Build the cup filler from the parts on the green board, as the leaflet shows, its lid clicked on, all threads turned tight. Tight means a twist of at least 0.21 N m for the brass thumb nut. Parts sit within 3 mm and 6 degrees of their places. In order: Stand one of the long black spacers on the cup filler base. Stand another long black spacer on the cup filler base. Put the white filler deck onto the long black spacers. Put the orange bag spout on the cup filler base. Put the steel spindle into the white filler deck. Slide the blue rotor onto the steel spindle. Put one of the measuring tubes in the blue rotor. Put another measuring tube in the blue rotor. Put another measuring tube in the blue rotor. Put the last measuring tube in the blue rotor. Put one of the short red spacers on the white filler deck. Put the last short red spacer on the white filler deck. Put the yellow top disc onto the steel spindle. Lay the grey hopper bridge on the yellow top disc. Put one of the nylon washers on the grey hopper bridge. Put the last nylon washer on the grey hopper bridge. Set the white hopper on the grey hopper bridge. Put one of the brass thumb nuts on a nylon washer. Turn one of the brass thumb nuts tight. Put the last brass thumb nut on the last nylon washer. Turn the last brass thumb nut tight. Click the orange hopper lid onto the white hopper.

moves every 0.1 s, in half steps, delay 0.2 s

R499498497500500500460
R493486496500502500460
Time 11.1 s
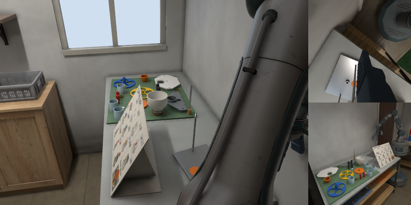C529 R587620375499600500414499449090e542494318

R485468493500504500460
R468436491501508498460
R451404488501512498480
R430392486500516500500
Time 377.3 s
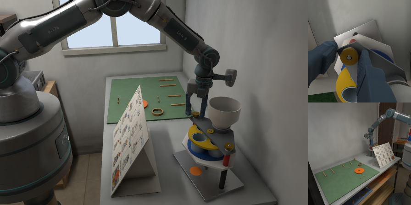C529 R546626455499600499600501492039e468508438

R492498515500380500500
R487498512500380500500
R483498511500378500500
R481496507501378501500
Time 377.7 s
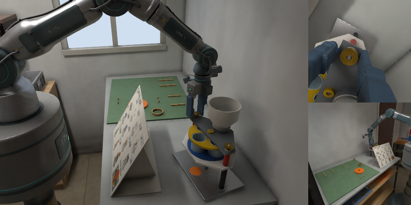C529 R544626458500600499569501572039e467507440

R480496505501380502500
R479498501500380500500
R480498496500378500500
R481496492500378502500
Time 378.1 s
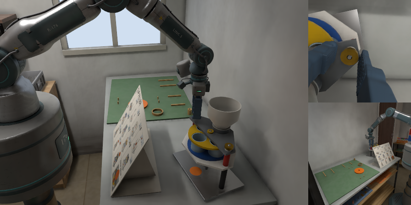C529 R541626459500600500488500599039e465505440

R483496487499378502500
R485500486499380502500
R489498483499380499500
R493498481499378498500
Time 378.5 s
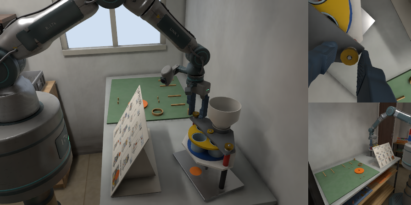C529 R538626457499600501415499553039e464502439

R495496480498378501500
R502496482498378500500
R506498483498380500500
R508498484500380500500
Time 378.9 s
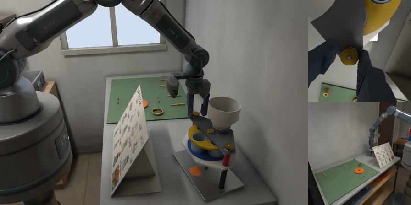C529 R537626454499600500406500467039e464501437

R510498488500378500500
R513496493499378499500
R514496496499388498500
R508498499499428498500
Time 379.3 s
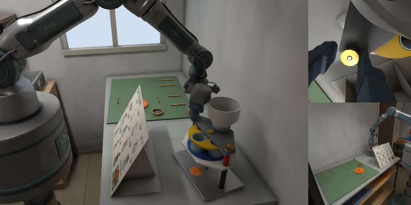C529 R540626451499600500466500406039e466503436

R502498498
hold
hold
R498498502500500500485
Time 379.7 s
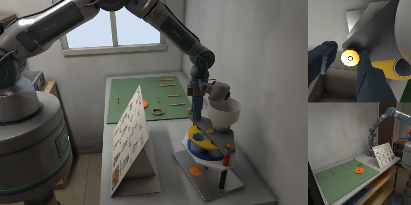C529 R541626451500600500498500400039e466504436

R498498504
hold
R496498502502508500500
R492498502502546500500
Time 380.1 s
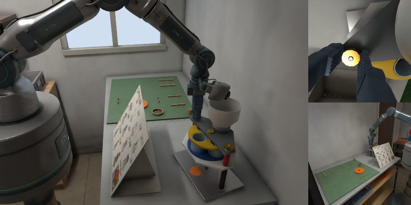C529 R541626451500600500498500400029e466504436

R488498504500588500494
R485498506500610500500
R486498509500612500500
R488498512501612502500
